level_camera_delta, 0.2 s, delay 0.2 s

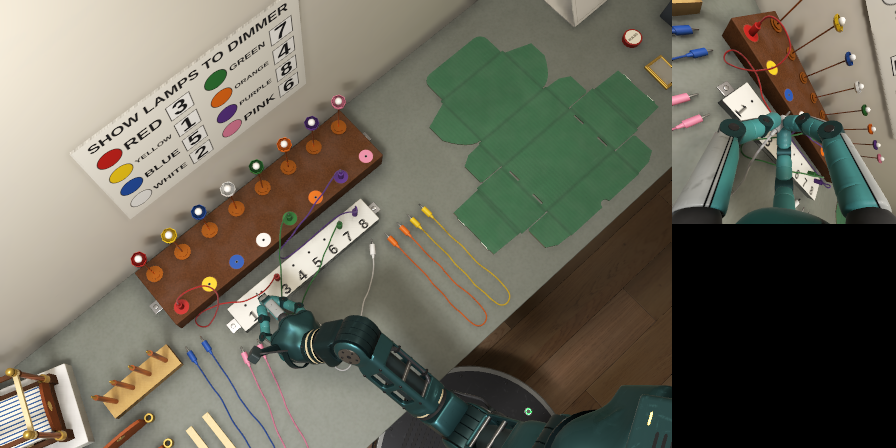R -135 1306 248, -56 55 62, 48 -40 78, 6, tips 0 -13 153, 7 4 150, -12 7 153. Base. Camera 2211, 0 96 30, 100 0 0

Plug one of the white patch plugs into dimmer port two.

R496570495491500489494t500507497i497498499m509495495 B500500500
